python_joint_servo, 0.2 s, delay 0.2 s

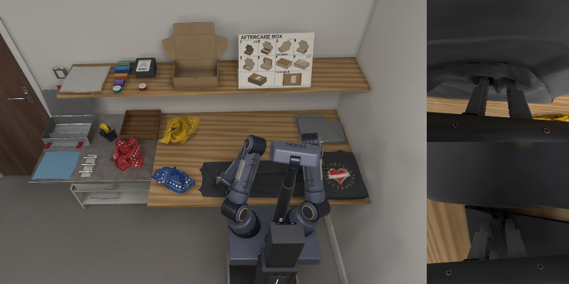R joints -31 46 -56 128 -49 -28 -44, 462 -269 830, 56 0 -83, -83 1 -56, 18. L joints -40 56 -64 146 -33 -53 36, 394 242 835, 65 -1 -76, 1 100 0, 24. Torso joints 488. Base. Camera -720 259 2449, 66 3 -75, 1 -100 -3
right.servo_j([-0.538, 0.803, -0.972, 2.238, -0.852, -0.490, -0.774])
right.gripper.move(0.018)
left.servo_j([-0.694, 0.973, -1.118, 2.540, -0.577, -0.925, 0.621])
left.gripper.move(0.024)
torso.move(0.488)
base.move(0.000, 0.000, 0.000)

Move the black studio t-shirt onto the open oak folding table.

right.servo_j([-0.566, 0.639, -0.956, 2.296, -0.983, -0.327, -0.707])
right.gripper.move(0.025)
left.servo_j([-0.830, 0.652, -1.179, 2.486, -0.920, -0.444, 0.805])
left.gripper.move(0.021)
